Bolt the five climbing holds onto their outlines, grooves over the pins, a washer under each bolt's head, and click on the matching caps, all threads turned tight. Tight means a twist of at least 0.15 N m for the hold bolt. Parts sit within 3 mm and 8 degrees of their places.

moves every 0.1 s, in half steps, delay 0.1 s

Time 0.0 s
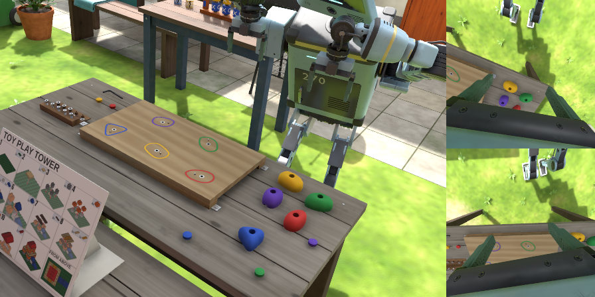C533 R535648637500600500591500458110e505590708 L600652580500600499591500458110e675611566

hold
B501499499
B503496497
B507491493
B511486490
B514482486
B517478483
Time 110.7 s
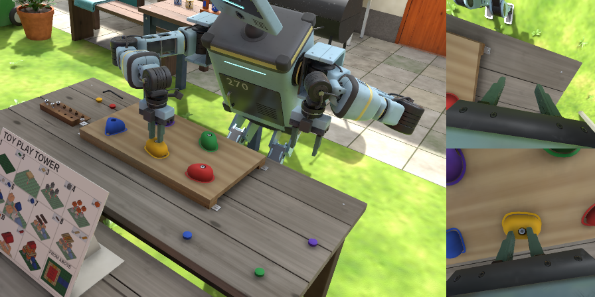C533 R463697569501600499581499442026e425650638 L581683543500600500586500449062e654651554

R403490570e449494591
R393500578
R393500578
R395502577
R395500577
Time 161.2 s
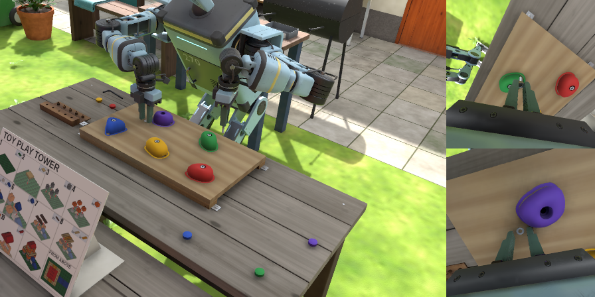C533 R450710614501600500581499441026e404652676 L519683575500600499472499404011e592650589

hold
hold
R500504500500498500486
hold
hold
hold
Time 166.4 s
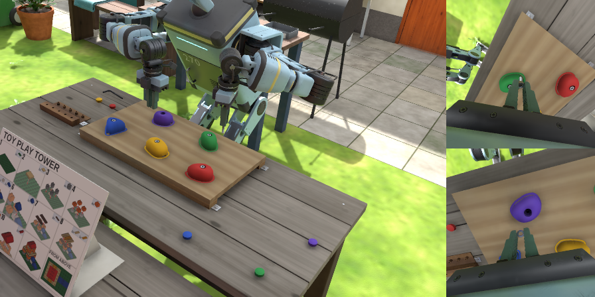C533 R459693613501600499581499442014e410643673 L519683575500600499472499404011e592650589

R535486512
R524490506
R514494503
R507498502
hold
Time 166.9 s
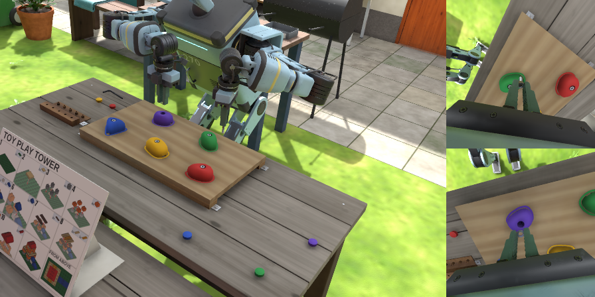C533 R466690615501600499581499442014e413641671 L519683575500600499472499404011e592650589

hold
hold
R498532501
R498558501
R500554500
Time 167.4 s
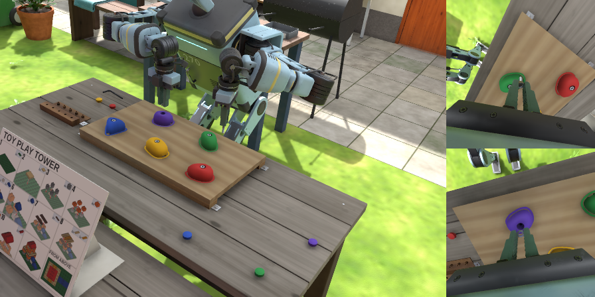C533 R466694615501600500581499442014e412643671 L519683575500600499472499404011e592650589

R500532500
R501514502
hold
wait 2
R499500498
hold
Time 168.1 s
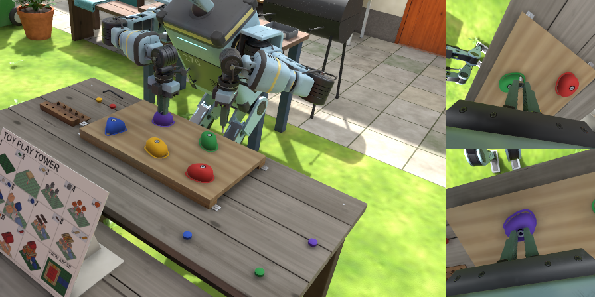C533 R466700616501600499581499442014e412648671 L519683575500600499472499404011e592650589

hold
hold
hold
R502500499
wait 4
R498500501
hold
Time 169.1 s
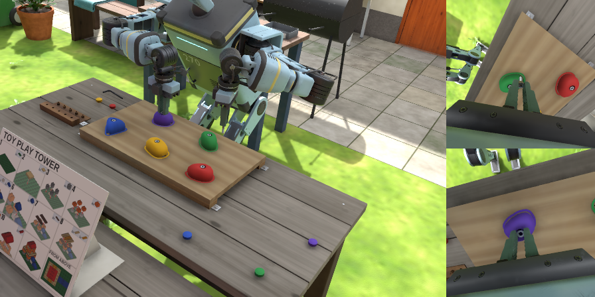C533 R466700615501600499581499442014e412648671 L519683575500600499472499404011e592650589

hold
hold
hold
R501500502
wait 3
R499500498500532500500e502492499
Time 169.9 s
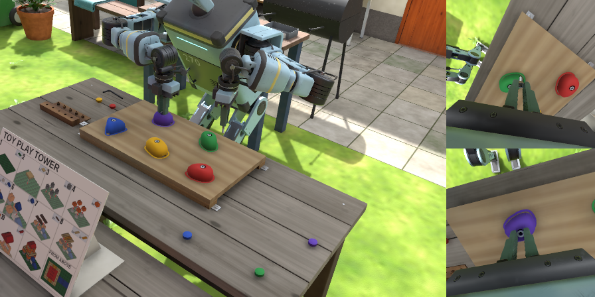C533 R466700616501600499581499442014e412648671 L519683575500600499472499404011e592650589

R501500497500558500500
R501500497500544500500
hold
hold
hold
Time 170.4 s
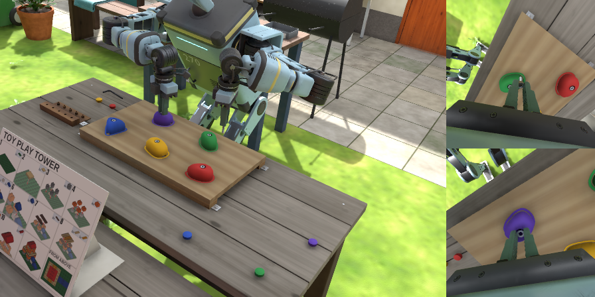C533 R466700615501600499562499422014e412647671 L519683575500600499472499404011e592650589

R501500502
R499500503
hold
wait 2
R500500500500500500505
hold
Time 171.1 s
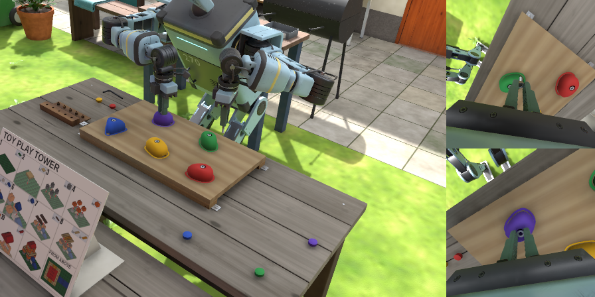C533 R466700615501600499562499422014e412647671 L519683575500600499472499404011e592650589

hold
hold
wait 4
R475484529500498500504
R446470560 L493500505
R422472582500496500500e412484566 L455502533
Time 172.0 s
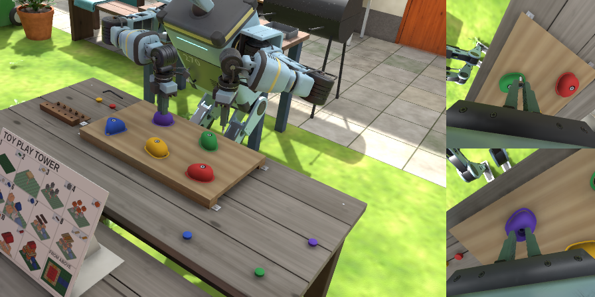C533 R462698619501600499563499422023e405645676 L520683574500600499472499404011e592650589

R413480590502494499500e407488581 L414506561
R408484594502494499500e411494591 L396510575
R410484595502494499500e418492598 L392508576
R412484599501494502500 L394508576
R412484599501494502500 L394508576
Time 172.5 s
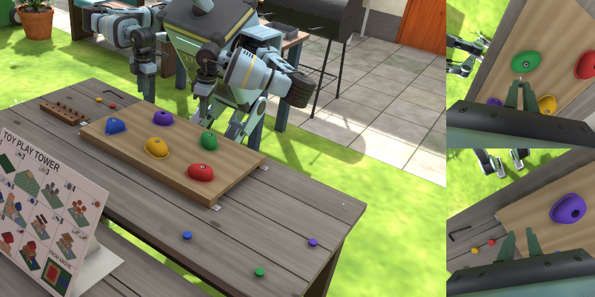C533 R439693644501600499567499425023e382643701 L496685591500600499472499404011e566650579

R411484597502494499500 L396510575e378494483
R409486596502492499500 L400510573
R410484595502492499500 L411506565
R413484596502494499500 L426506552
R413484596503494501500 L449504535
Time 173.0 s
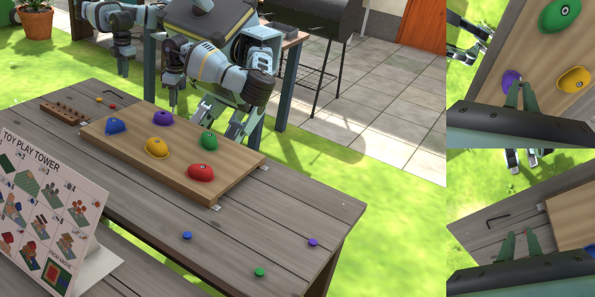C533 R418689667501600499571499430023e372644728 L472687609500600499472499404011e540649577

R412486594501494502500e499504636 L470502522
R418486588500494500500e510502629
R426486580500496500500 L497500503
R438488567501496502500
R452492553
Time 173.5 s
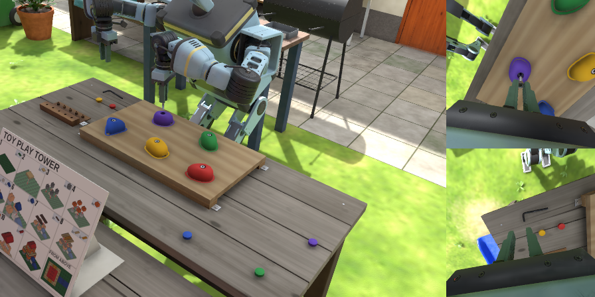C533 R396685691500600499574499433023e373646763 L464688615500600499472499404011e531649579

R466494535502498499500
R480496521
R490500508
hold
R500500500
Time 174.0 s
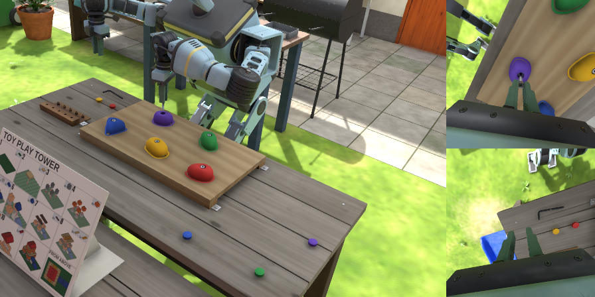C533 R388684700500600500576500435023e376648774 L464688615500600499472499404011e531649579

hold
L499504498
L499524498
L500544500
L501544502
L500532500
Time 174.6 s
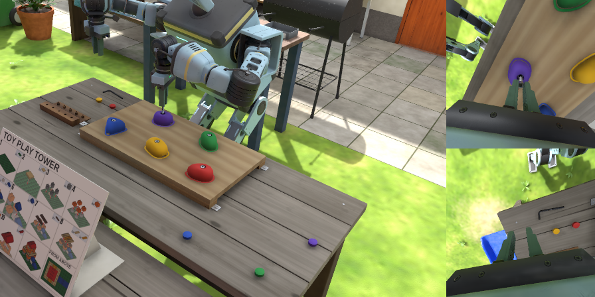C533 R388684700500600500575500434023e376648774 L464694614500600499472499404011e531653579

L500528500
L500528500
L501520502
hold
hold
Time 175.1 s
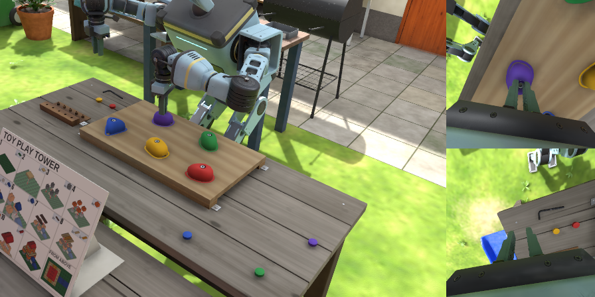C533 R388684700500600500575500434023e376648774 L464700614500600499472499404011e532656579

R517512483500456500500 L500500500
R536522467500412500500 L500498500502500499507
R544528459500396500500e484500453
R544526459500396500500 Le500492500
R542526460498394501500
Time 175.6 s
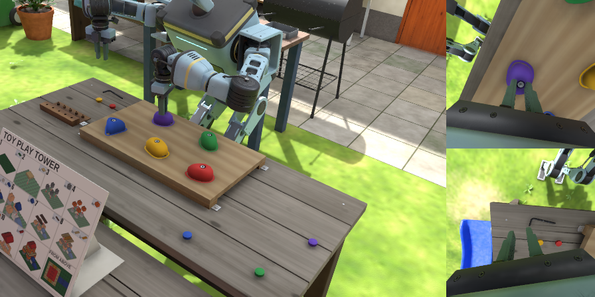C533 R394688694500600500598500479023e374648767 L464700614500600500472500404018e532656579

R543528462500396500500 L506494498498496501540
R543536462500406500500 L534480482500478500540
R543544462500418500500 L568462465500456500531
R538556466500446500500 L597460451500438500500
R531566471500472500500e497526458 L608466447500428500500
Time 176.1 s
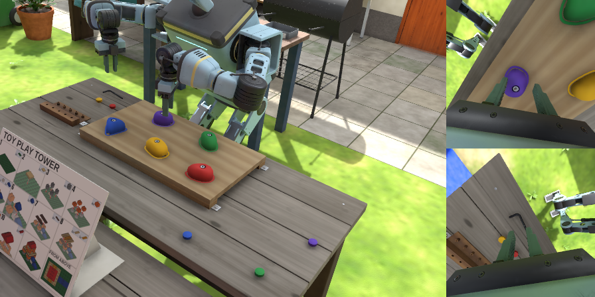C533 R406698683500600500574500567023e370653749 L474694609500600499494499400063e546652577

R525564477e498524468 L611468444500426500500e631482511
R519554484 L609470445500428500500e634482523
R513538489497500499500 L601472450500434500500
R508524493 L588476457501442497500
R503510497500500500500 L570480464501452497500
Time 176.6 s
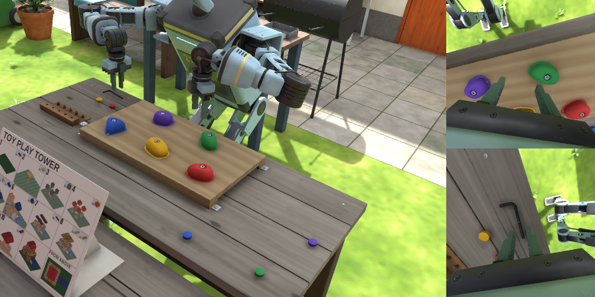C533 R412711678501600499569500572023e370658743 L500687596499600499551500414062e574649581

L554484473500464500500
L536490482500476500500
L522494489499486498500
L510498494499494498500
L503500497500498500500
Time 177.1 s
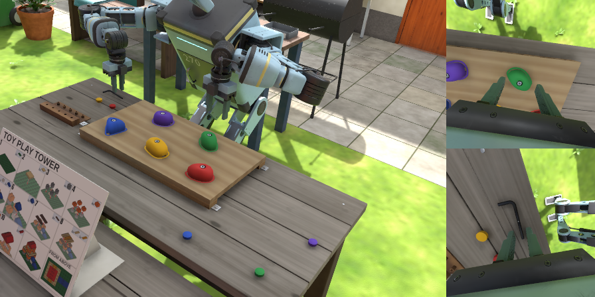C533 R412713678501600499569500572023e370659743 L514683590500600499575499434062e588649587

hold
hold
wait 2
L498500501
hold
hold
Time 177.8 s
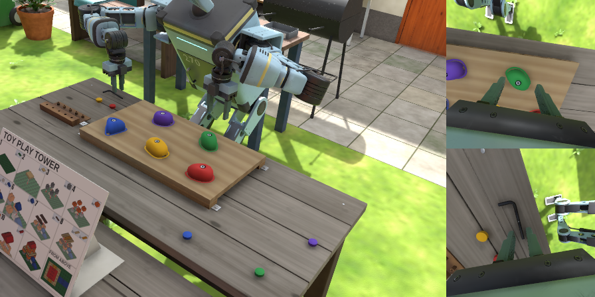C533 R412713678501600499569500572023e370659743 L514683589500600499575500434062e588649587

hold
R498516501
R495532504
R495534504
R498524501
R502512499
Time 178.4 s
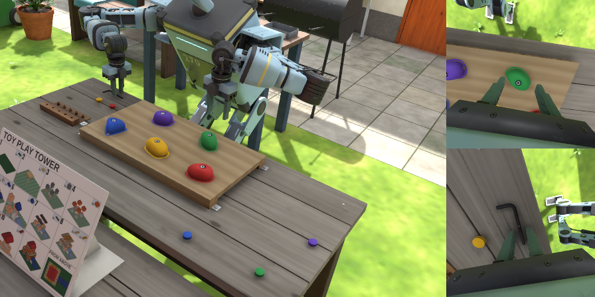C533 R411718678501600500569500572023e371662744 L514683589500600499575500434062e588649587

R502504499500500500476
hold
hold
hold
R500494500
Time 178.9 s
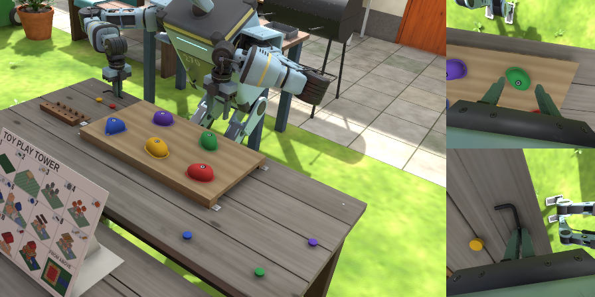C533 R412719678501600499569500572006e371662744 L514683589500600499575500434062e588649587

R500460500
R501424497500504500500 L491500504503500501460
R507406480500518500500e498452473 L451500530511500511500
R514406460500534500500e502450445 L407500560519500522500
R523410437499552498500e506450427 L385500573524500529500
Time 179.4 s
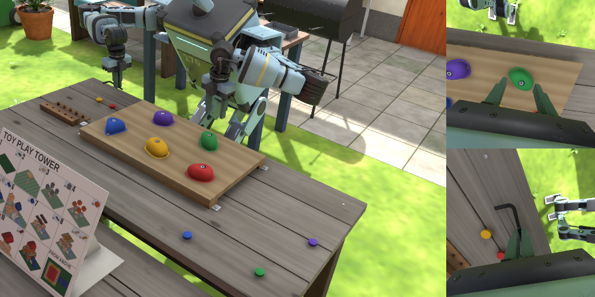C533 R413703675500600499575500566006e370653738 L507683594494600504575507434040e582649584

R529420426498564494500 L379500575525500531500
R534440422493566483500 L380498577525500531500e430510476
R537466423489564472500 L382498576527500530500e426514480
R535484424484562465500 L380496577527500530500e423520483
R535494424482560460500 L381496574525500531500e424526487
